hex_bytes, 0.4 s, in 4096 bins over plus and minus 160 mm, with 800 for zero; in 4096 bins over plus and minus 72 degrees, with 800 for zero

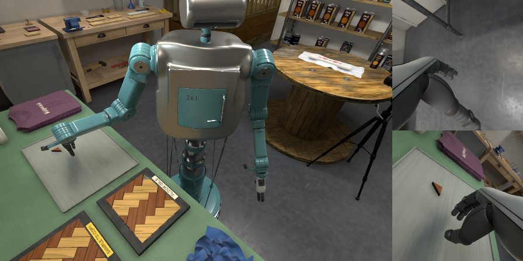R -552 812 728, 0 100 0, -47 0 88, 32, tips 15 23 125, 24 70 126, 6 71 125. L 450 1105 740, 22 91 35, -5 -34 94, 96, tips 15 12 123, 21 -106 124, 4 -106 125. Base. Camera 1680, 4 66 75, 100 -7 0

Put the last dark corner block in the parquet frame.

B13B9B8A68057FDA3DA9D800800800800800800800800800800800800800800800000800800800800800800800800800800800800
